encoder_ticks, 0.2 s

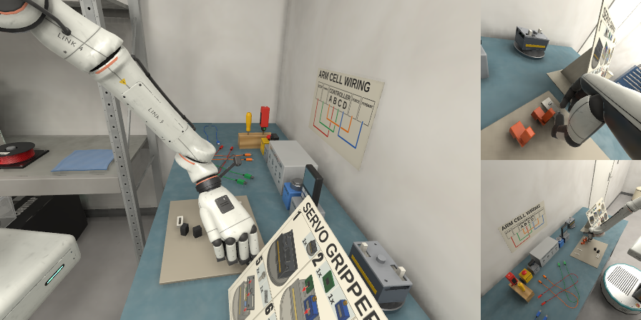R joints -43 33 110 -74 60 124, 558 257 24, 12 1 -99, 63 -78 7, 6, tips 24 47 155, 25 87 157, 9 61 105, -14 58 94, -31 55 85. Torso joints 573. Base. Camera 581 -190 518, -7 90 -44, 100 9 4
1556,2424,3305,1207,2734,3453,6,24,47,155,25,87,157,9,61,105,-14,58,94,-31,55,85,573,0,0,2048

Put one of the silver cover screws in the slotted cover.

1555,2431,3303,1206,2732,3458,5,24,47,155,25,84,156,9,62,106,-14,57,94,-30,56,84,574,0,0,2048
